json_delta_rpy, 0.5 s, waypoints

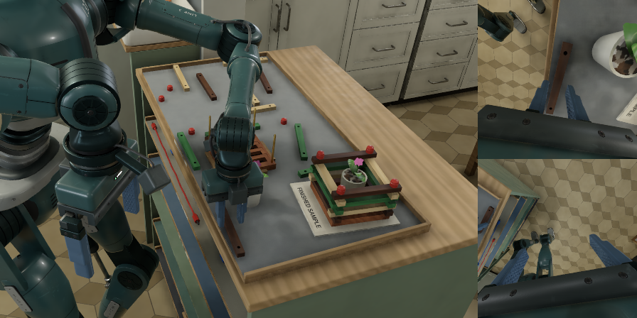R 367 -311 290, 0 0 -100, 0 -100 0, 110. L 431 13 48, 0 0 -100, 81 59 0, 31. Base. Camera 651 -709 781, -22 76 -61, 95 31 5

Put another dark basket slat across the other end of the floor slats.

{"left": {"position": {"x": -0.5, "y": -0.5, "z": -19.8}, "rotation": {"roll": 0.0, "pitch": 0.0, "yaw": -0.5}}, "base": {"forward": -0.1, "left": 0.0, "turn_left": 0.0}}
